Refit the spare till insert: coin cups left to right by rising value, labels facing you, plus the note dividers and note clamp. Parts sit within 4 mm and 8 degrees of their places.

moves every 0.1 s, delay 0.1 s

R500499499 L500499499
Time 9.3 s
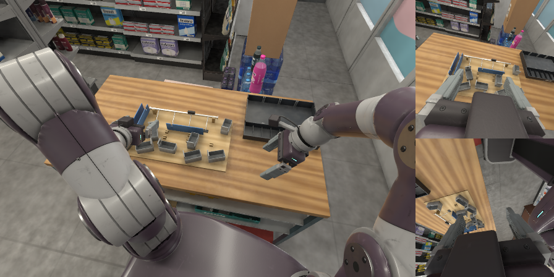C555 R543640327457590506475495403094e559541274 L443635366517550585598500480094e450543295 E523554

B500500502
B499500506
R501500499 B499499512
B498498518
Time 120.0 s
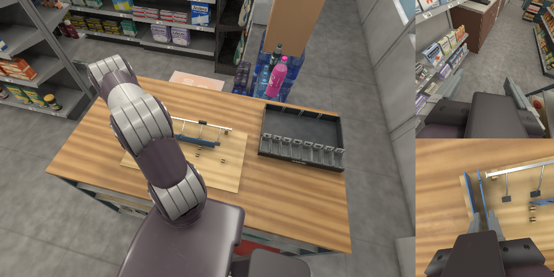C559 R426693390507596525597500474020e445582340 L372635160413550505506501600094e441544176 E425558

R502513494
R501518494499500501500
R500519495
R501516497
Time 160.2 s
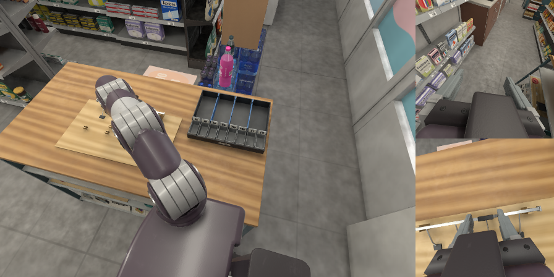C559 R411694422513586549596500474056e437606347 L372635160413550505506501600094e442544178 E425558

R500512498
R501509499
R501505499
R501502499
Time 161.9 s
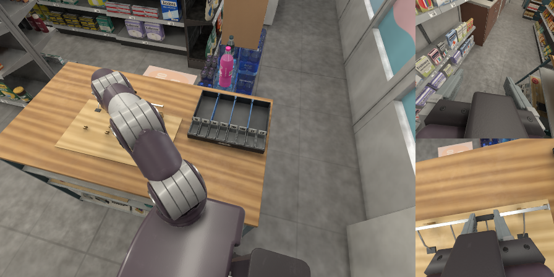C559 R412683422513586549597500474039e438599346 L372635160413550505506501600094e442544177 E425558

R545482514
R550491517
R552498517
R552498516500500500500
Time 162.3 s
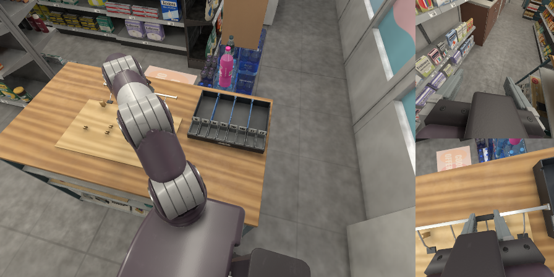C559 R431677428513587548597500474039e447589348 L372635160413550505506501600094e442544177 E425558

R553498514
R554497513
R554497512
R554498510
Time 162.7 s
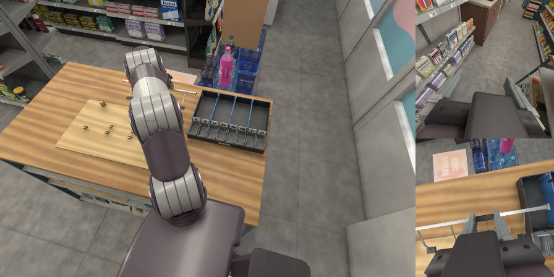C559 R454678435513587548597500474039e460587352 L372635160413550505506501600094e442544177 E425558

R554498508
R553497506
R554497504
R554498502
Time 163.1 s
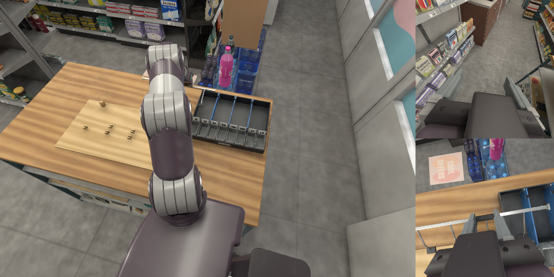C559 R477677438513587548597500474039e473585355 L371635160413550505506501600094e442544177 E425558

R554498500
R555497498
R555498496
R554498494
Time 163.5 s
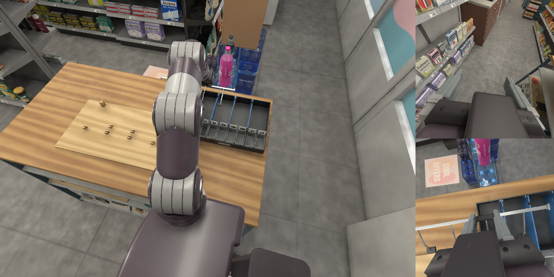C559 R500677438513587548597500475039e486584356 L371635160413550505506501600094e441544177 E425558

R554497493
R554498491
R554499489
R552498489
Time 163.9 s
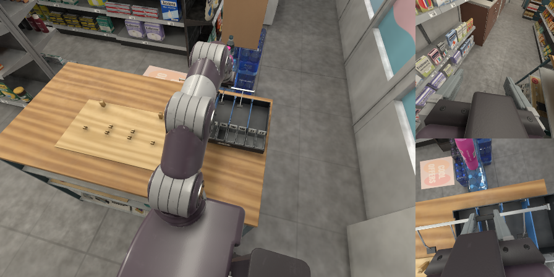C559 R524677435513587548597500474039e499584355 L371635160413550505506501600094e441544177 E425558

R550502489
R545507489
R530510492
R515512495
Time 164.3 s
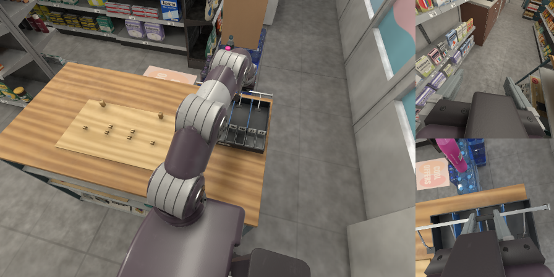C559 R544680431513587548597500475039e511588353 L371635160413550505506501600094e441544177 E425558

R504507498500501500500
R499501499
hold
hold
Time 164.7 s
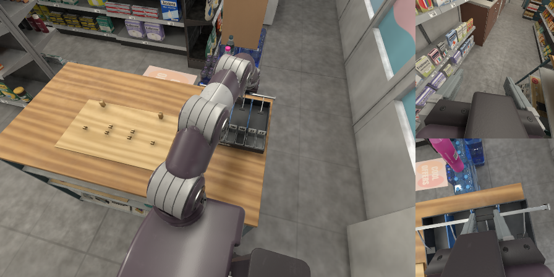C559 R546683430513587548596500474039e514592352 L371635160413550505506501600094e441544177 E425558

hold
hold
R498498499
R497498499
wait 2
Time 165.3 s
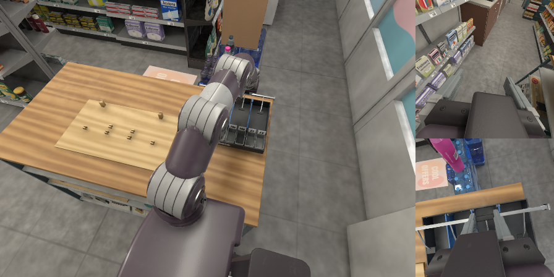C559 R546683430513587548597500474039e513591352 L371635160413550505506501600094e441544177 E425558

hold
R499505498497500502500
R498512497492500503500
R498517498490500502500
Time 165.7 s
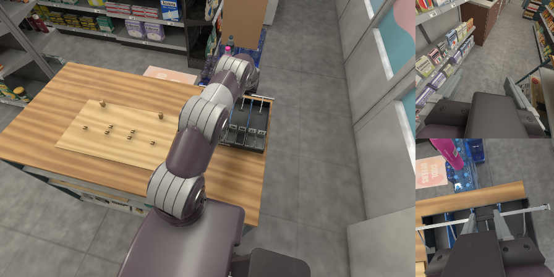C559 R546685430511589545597501474039e514592353 L371635160413550505506501600094e441544177 E425558

R499518499490500502500
R499517499491500502500
R499514499494500502500
R499510499497500501500
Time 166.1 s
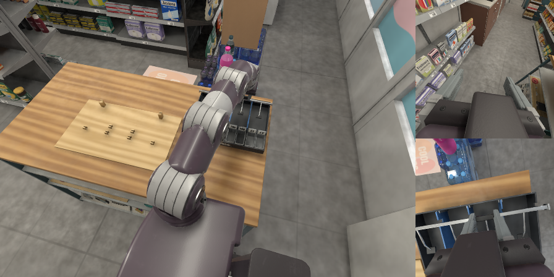C559 R545693429509595531597500474039e514604356 L371635160413550505506501600094e441544177 E425558

R499506499
R499504499
R499503500
R499503501
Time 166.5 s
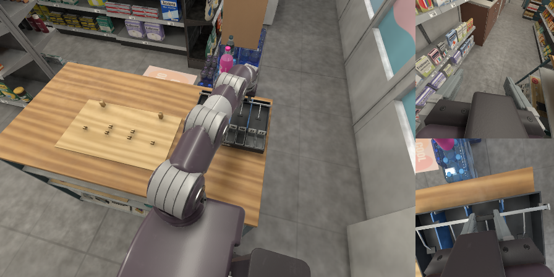C559 R545696430509595530597499474039e514609357 L371635160413550505506501600094e441544177 E425558

R500503502
R500504502
R499504501
R500500501
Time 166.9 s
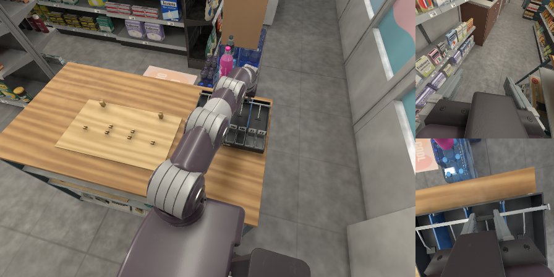C559 R546698431508595529597500474039e514613357 L371635160413550505506501600094e441544177 E425558

R499500499
R499501499503500499500
R499502498506500499500
R499501498508500499500
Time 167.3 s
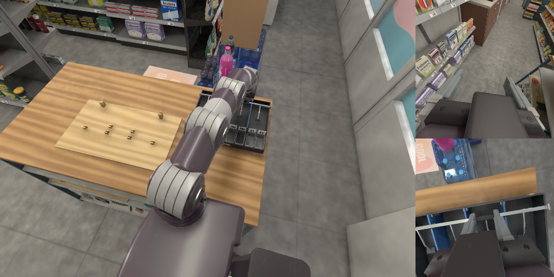C559 R546699431509594532597500474040e514613357 L371635160413550505506500600094e441544178 E425558

R499500498509500498500
R498499498509500498500
R499499498508500498500
R499499497505500499500
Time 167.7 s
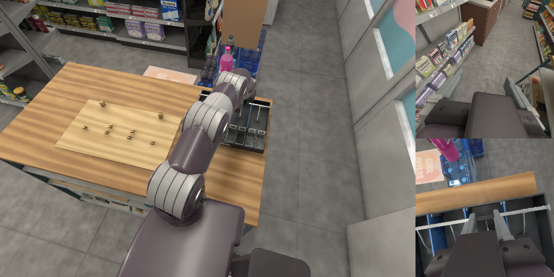C559 R545700431512589545597500474039e514607355 L371635160413550505506501600094e441544177 E425558

hold
hold
R499499498500501500500
hold
hold
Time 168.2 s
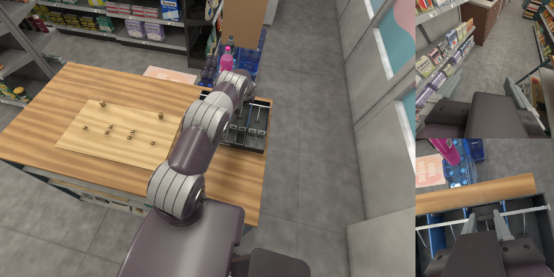C559 R545700430513587548597500474039e514606354 L371635160413550505506501600094e441544177 E425558

R499499499500500500511
R499497499
R499488499
R500477499500500500519
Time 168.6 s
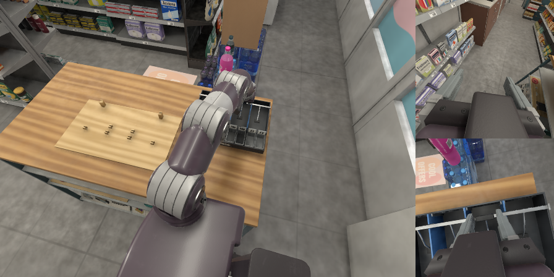C559 R545700430513587548597500474050e514606355 L371635160413550505506501600094e441544177 E425558

R500463499
R499453497
R496449493
R493452487498500500500
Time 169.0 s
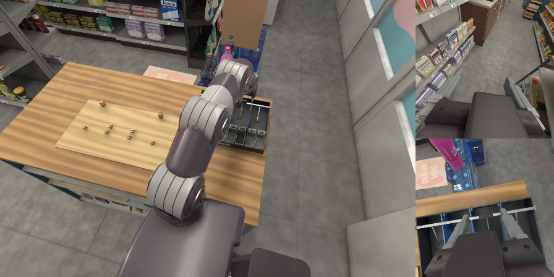C559 R545686430513587548597500474069e513593353 L371635160413550505506501600094e441544177 E425558

R489460477496500501500
R484470467494500501500
R480484458493500501500
R478495453493500501500
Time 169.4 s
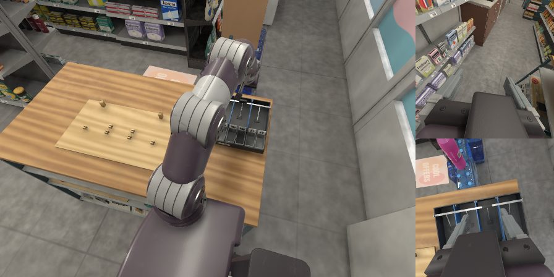C559 R541669421513589544597499474069e510575346 L371635160413550505506501600094e441544177 E425558

R477500451493500501500
R477500451492500502500
R477500451492500502500
R477500451493500501500
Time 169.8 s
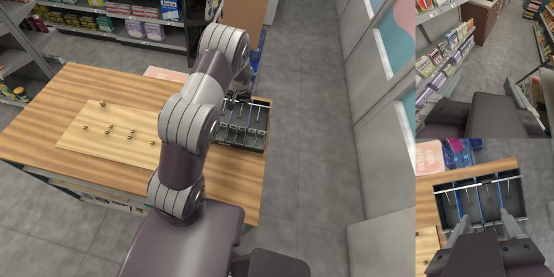C559 R532668401511593536597498474069e505563338 L371635160413550505506501600094e441544178 E425558

R477500452493500501500
R479500455493500501500
R483501465494500501500
R489501478496500501500
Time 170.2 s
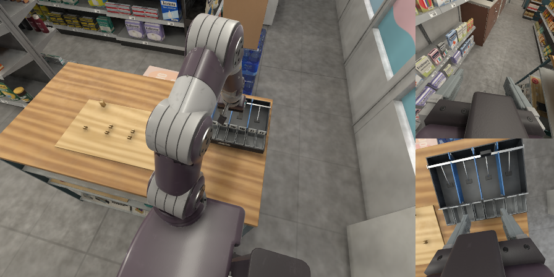C559 R523668382510596528597497474069e501556331 L371635160413550505506501600094e441544178 E425558

R495500489
R498500496
hold
hold
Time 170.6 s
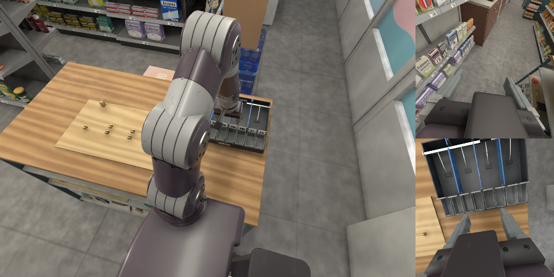C559 R520668376510596525597497474069e499554329 L371635160413550505506501600094e441544178 E425558

hold
hold
hold
hold
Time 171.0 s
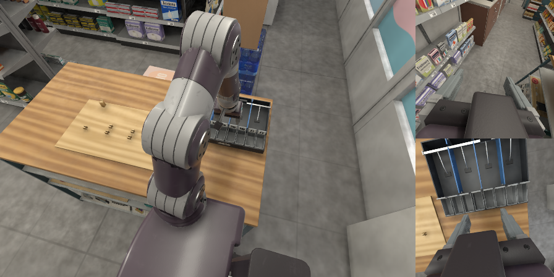C559 R520668376510597524597497474069e499554329 L371635160413550505506501600094e441544178 E425558

hold
hold
hold
hold
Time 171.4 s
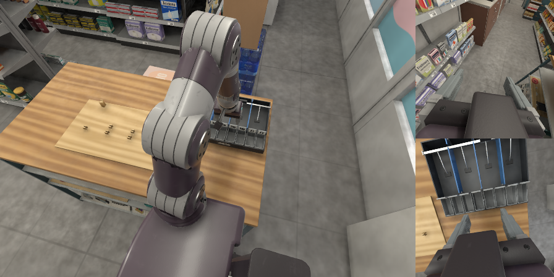C559 R520668376510597524597497474069e499554329 L371635160413550505506501600094e441544178 E425558

done
